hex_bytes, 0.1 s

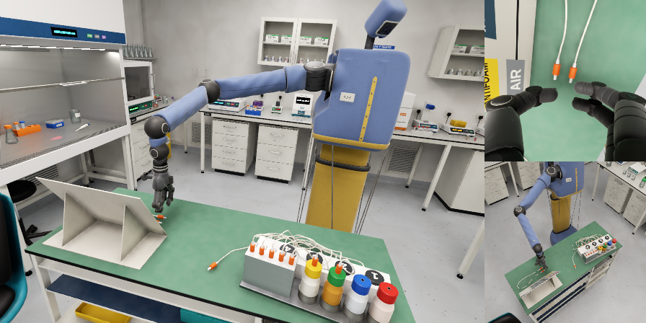R -308 645 977, 1 100 -1, 9 1 100, 24, tips 0 -24 158, 15 23 160, -15 23 160. Base. Camera 718, 2 38 92, 100 -6 0

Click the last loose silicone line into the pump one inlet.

84B83388C8608197FED74800800800800800800800800800800800800
